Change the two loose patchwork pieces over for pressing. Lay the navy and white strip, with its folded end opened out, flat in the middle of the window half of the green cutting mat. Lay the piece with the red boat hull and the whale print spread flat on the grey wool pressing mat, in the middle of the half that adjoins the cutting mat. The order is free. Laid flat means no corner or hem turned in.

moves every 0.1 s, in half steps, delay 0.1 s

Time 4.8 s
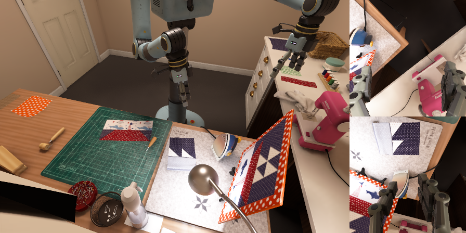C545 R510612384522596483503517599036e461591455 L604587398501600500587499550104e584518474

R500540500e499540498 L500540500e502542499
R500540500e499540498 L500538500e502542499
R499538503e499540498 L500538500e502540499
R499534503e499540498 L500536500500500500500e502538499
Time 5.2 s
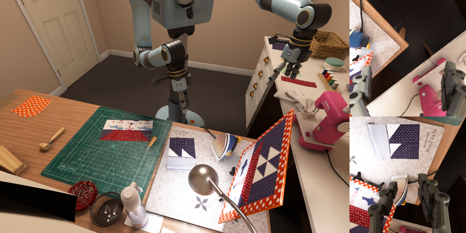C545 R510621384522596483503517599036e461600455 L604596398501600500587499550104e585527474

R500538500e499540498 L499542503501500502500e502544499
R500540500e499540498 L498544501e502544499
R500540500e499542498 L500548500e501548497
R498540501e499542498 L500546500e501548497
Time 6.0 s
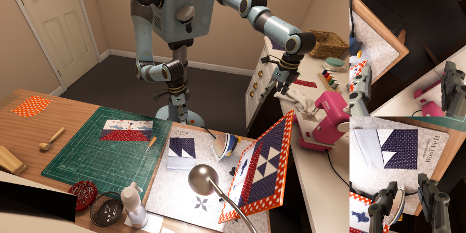C545 R510639384522596483503517599036e461618454 L604616398499600502587499550104e585547473

R500540500e499542498 L499550503501500502500e501550497
R500538500e499540498 L501548502e503546496
R500536500e499540498 L501546502503500501500e501544497
R500532500e499540494 L499542503e502534495
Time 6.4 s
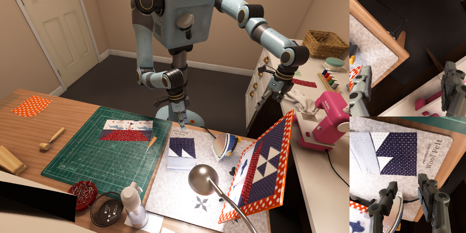C545 R510648384522596483503517599036e461627454 L604627398499600503587500550104e586557473

R498528501e499540494 L498536501e502518495
R498518501e499528494 L500524500e503512496
R499508503 L500510500
R501500502
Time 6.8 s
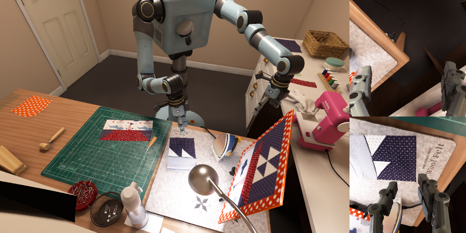C545 R510653384522596483503517599036e461636453 L604634398498600504587499550104e586563472

hold
hold
hold
R500502500
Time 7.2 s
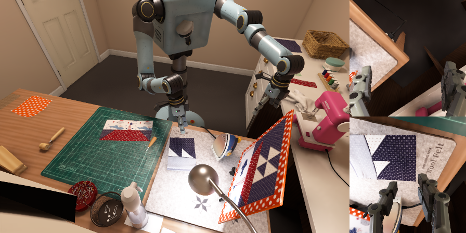C545 R510653384522596483503517599036e461635453 L604634398499600504587499550104e586563472

R500510496505500504500
R499522489507500510500
R499540480513500516500
R499552476517500520500
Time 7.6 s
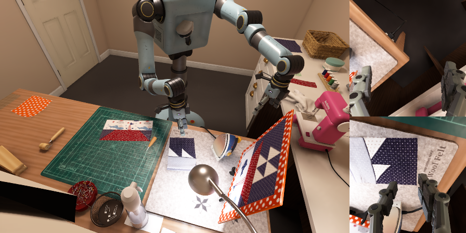C545 R510657382517598487502513599036e463635452 L604634398499600504587499550104e586563472

R499554476516500523500
R501550479515500519500
R499542485509500513500
R500534491504500507500
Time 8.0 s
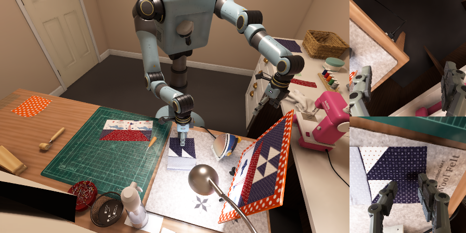C545 R510668377502600499501501600036e473630446 L604634398499600504587499550104e586563472

R499522498
R500512500
R498514501500500500497
R498514501500500500496
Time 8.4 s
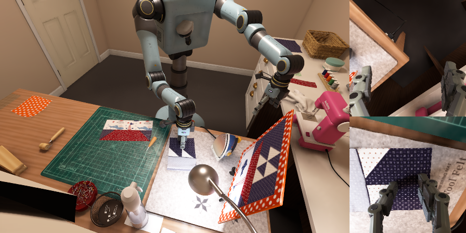C545 R510671376500600500501500600036e475629445 L604634398499600504587499550104e586563472

R499514503500500500509
R499514503
hold
hold
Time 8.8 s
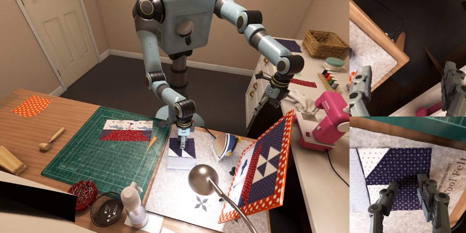C545 R510671376500600500501500600035e475629445 L604634398499600504587499550104e586563472

hold
R499510503
R499508503500500500490
R499508503500500500490
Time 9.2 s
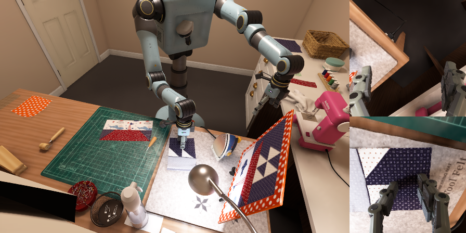C545 R510671376500600500501500600035e475629445 L604634398499600504587499550104e586563472

R499508503500500500490
hold
hold
hold
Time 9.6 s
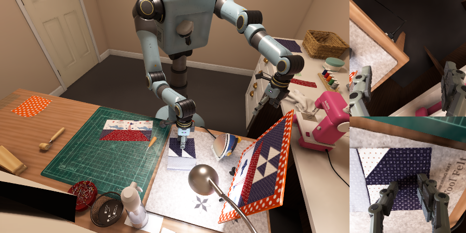C545 R510671376500600500501500600032e475629445 L604634398499600504587499550104e586563472

R499508503500500500490
R499508503500500500490
R498508501500500500490
R498508501500500500491
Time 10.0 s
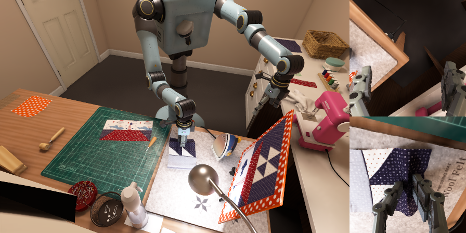C545 R510671376500600500501500600016e475629445 L604634398499600504587499550104e586563472

R498508501500500500494
hold
hold
R498506501500502500495
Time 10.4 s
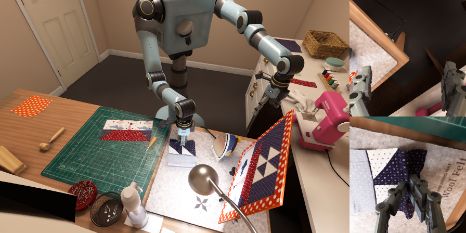C545 R510671376500600500501500600004e475629445 L604634398499600504587499550104e586563472

hold
hold
hold
hold
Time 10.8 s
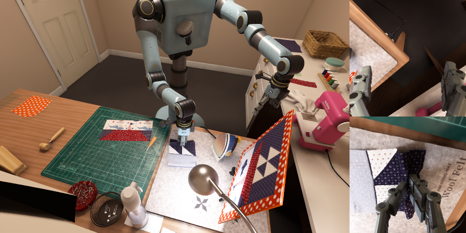C545 R510671376500600500501500600002e475629445 L604634398499600504587499550104e586563472

R498500501
R499494498497500499500
R500484496496500500500
R499474494493500499500
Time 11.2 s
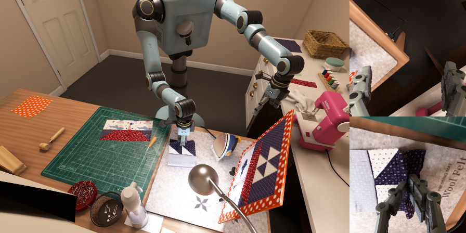C545 R510671376500600499501501600002e475629446 L604634398499600504587499550104e586563472

R499464489491500500500
R499458485489500501500
R498448479487500500500
R498442474484500499500
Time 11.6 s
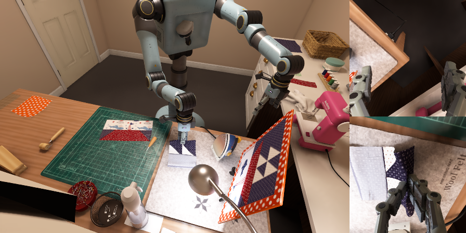C545 R510662373500600491501509600002e475629445 L604634398499600504587499550104e586563472

R497438472484500499500
R497434468484500499500
R498430465484498499500
R498426461484496499500
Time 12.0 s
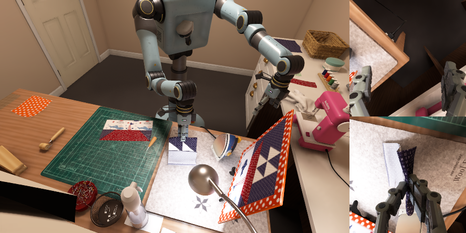C545 R510646365501597478501522597002e475625441 L604634398499600504587499550104e586563472

R496422457485494501500
R495418455487490500500
R494416454487486500500
R494416454487484500500
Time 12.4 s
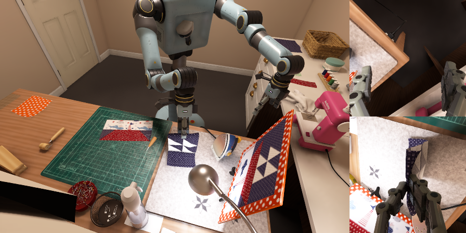C545 R509631356503595469495531595002e476620435 L604634398499600504587499550104e586563472

R494422458489482501500
R494430463492482502500
R494442467495484503500
R495454473495488503500
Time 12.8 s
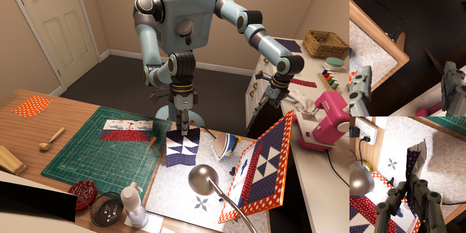C545 R508615347506593463482537591002e476610427 L604634398499600504587499550104e586563472

R498470483496492502500
R500482491498494501500
R500490496
R500496500
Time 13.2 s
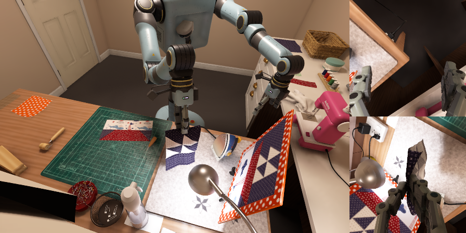C545 R508609343507592462476539589002e477604423 L604634398499600504587499550104e586563472

hold
hold
hold
hold
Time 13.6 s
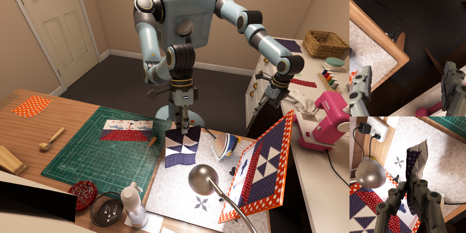C545 R508609343507592462476539589002e477604423 L604634398499600504587499550104e586563472

hold
hold
hold
hold
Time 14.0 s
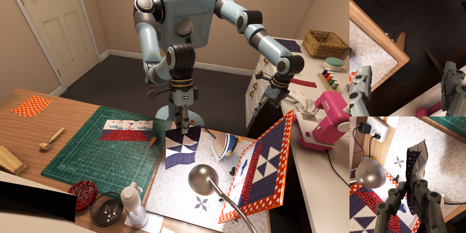C545 R508609343507592462476539589002e477604423 L604634398499600504587499550104e586563472

hold
hold
hold
hold
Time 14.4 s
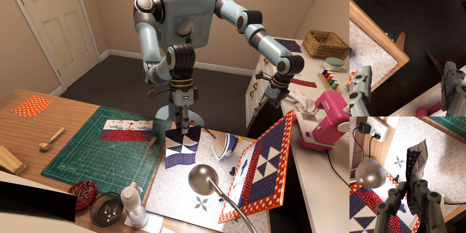C545 R508609343507592462476539589002e477604423 L604634398499600504587499550104e586563472

hold
hold
R495498498500498500500
R490498494500496500500
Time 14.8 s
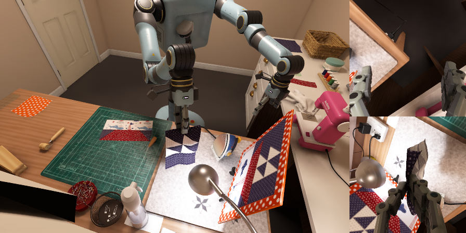C545 R507609343508592462476539589002e477604423 L604634398498600504587499550104e586563472

R483500489500492500500
R476500483502486499500
R468500478502482499500
R461500473502480499500
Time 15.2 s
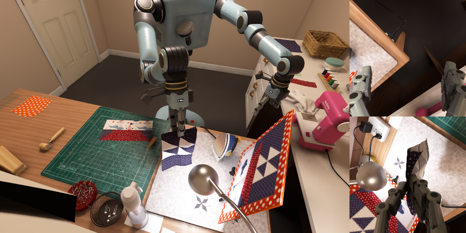C545 R503609340511593464469538587002e473602421 L604634398498600504587499550104e586563472

R454500467503474501500
R446502465503470501500
R439504464500466500500
R434506469500464500500
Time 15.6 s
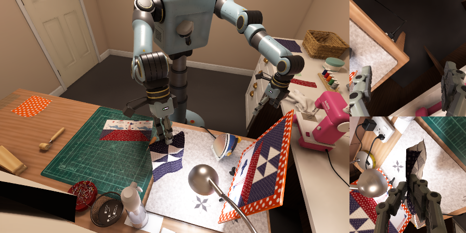C545 R493610332517594469452535580002e465596417 L604634398498600504587500550104e586563472

R434508478501464502500
R435510488499464503500
R436514499498464501500
R437516508496466502500
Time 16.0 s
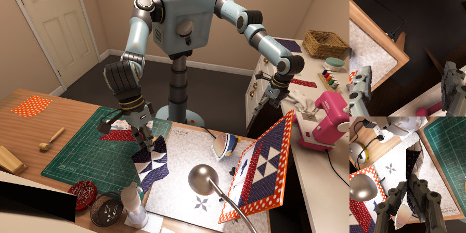C545 R479612328524594475431535564002e456590414 L604634398498600504587500550104e586563472

R442516514497470504500
R450514517499474503500
R458516519499478503500
R464516521498482501500
